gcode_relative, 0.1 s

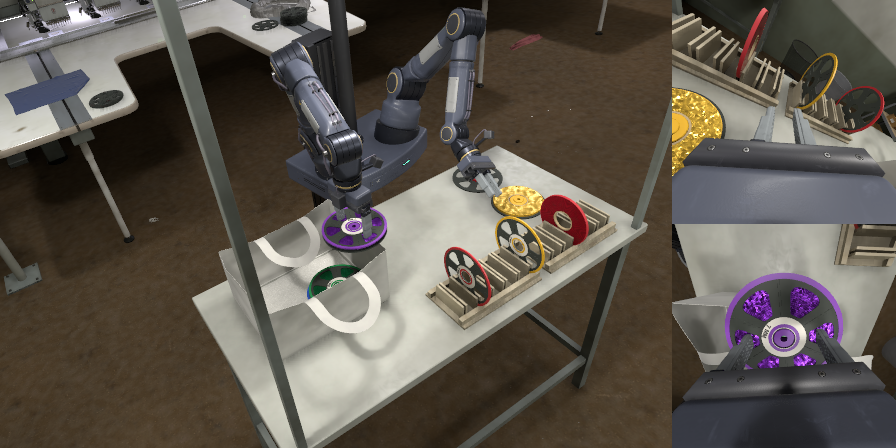R 446 -432 206, 0 1 -100, 100 -5 0, 91. L 561 8 100, 86 -28 -43, -7 -90 44, 26. Base. Camera 1232 -1085 1051, -62 47 -63, 67 73 -11

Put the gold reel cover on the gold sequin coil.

T1 G91 G1 X-4.7 Y-18.2 Z0.4 A0.0 B0.0 C0.0 S85.8
T2 G91 G1 X5.0 Y-13.8 Z2.2 A3.7 B-1.6 C-0.7 S25.7
